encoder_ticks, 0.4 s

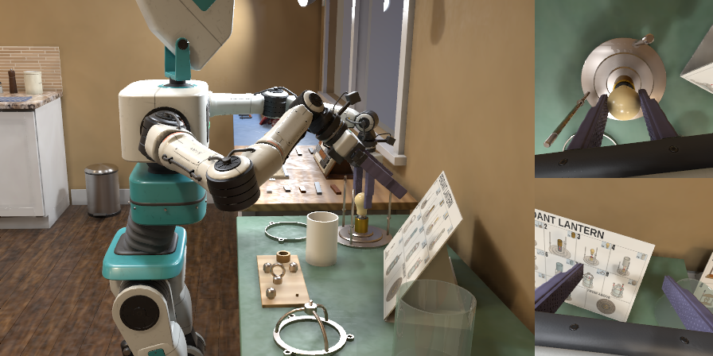R joints 75 63 -58 123 -128 83 58, 562 -292 326, 76 -5 -64, -7 -100 0, 128. L joints 89 18 -100 47 -84 82 48, 622 196 120, 0 0 -100, 34 -94 0, 48. Torso joints 397. Base. Camera 182 -1510 682, 8 96 -27, 100 -8 1
2904,2769,1386,3451,586,2992,2706,128,3066,2258,916,2586,1095,2985,2598,48,397,0,0,2048

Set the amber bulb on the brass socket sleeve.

2904,2770,1387,3451,586,2992,2706,128,3059,2258,931,2587,1082,2990,2082,42,397,0,0,2048
